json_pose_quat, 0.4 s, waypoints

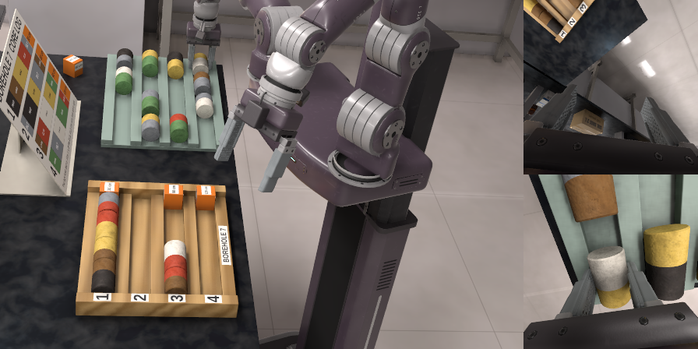R 4 -717 890, 1 0 -100, 94 -34 1, 47. L 378 296 1295, 37 13 -92, -32 95 0, 94. Base. Camera 922 1259 2080, -42 -70 -58, -89 43 13
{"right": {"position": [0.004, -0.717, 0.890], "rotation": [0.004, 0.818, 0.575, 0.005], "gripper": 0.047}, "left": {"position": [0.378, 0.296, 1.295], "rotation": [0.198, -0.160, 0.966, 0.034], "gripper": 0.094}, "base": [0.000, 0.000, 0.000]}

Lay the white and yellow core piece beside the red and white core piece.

{"right": {"position": [0.004, -0.715, 0.900], "rotation": [0.000, 0.818, 0.575, 0.005], "gripper": 0.033}, "left": {"rotation": [0.198, -0.161, 0.966, 0.033]}}
